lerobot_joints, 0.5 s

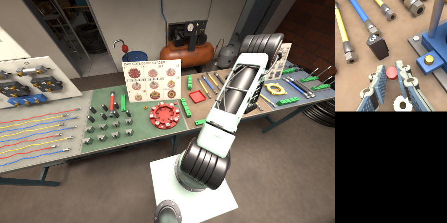R joints 45 55 -21 109 118 48 34, 428 -451 27, 68 -20 -71, -28 -96 0, 20. Torso joints 440. Base. Camera -10 116 706, 56 -15 -82, -26 -97 0
{"j1.pos": 44.7, "j2.pos": 55.1, "j3.pos": -21.1, "j4.pos": 109.5, "j5.pos": 118.2, "j6.pos": 47.6, "j7.pos": 33.7, "grip.pos": 15, "t1.pos": 440.3, "forward.pos": 0.0, "left.pos": 0.0, "turn_left.pos": 0.0}

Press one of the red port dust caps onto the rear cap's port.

{"j1.pos": 43.2, "j2.pos": 48.8, "j3.pos": -23.0, "j4.pos": 111.6, "j5.pos": 112.9, "j6.pos": 46.3, "j7.pos": 39.1, "grip.pos": 7, "t1.pos": 439.3, "forward.pos": 0.0, "left.pos": 0.1, "turn_left.pos": 0.0}
